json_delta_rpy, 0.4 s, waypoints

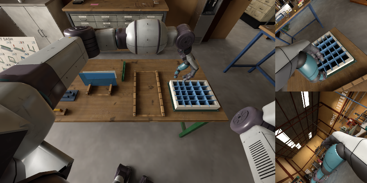R 513 -530 1575, 75 -64 15, -65 -69 30, 119, tips 21 -14 152, 30 130 154, 6 130 155. L 707 -39 951, -7 19 -98, -39 90 20, 40, tips 21 -27 153, 34 -88 154, 9 -88 154. Base. Head 24 55. Camera 184 30 1427, 53 23 -82, 41 -91 0

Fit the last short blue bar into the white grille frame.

{"right": {"position": {"x": 0.1, "y": -0.3, "z": -0.2}, "rotation": {"roll": 0.1, "pitch": 0.0, "yaw": -0.1}}, "left": {"position": {"x": -8.0, "y": 30.0, "z": -0.9}, "rotation": {"roll": 0.3, "pitch": 0.5, "yaw": 0.0}, "thumb": {"thumb_x": 0.1, "thumb_y": -0.1, "thumb_z": 0.0}, "index": {"index_x": -0.1, "index_y": 0.8, "index_z": -0.3}, "middle": {"middle_x": 0.0, "middle_y": -0.1, "middle_z": 0.0}}, "base": {"forward": -0.2, "left": 0.0, "turn_left": 0.0}}
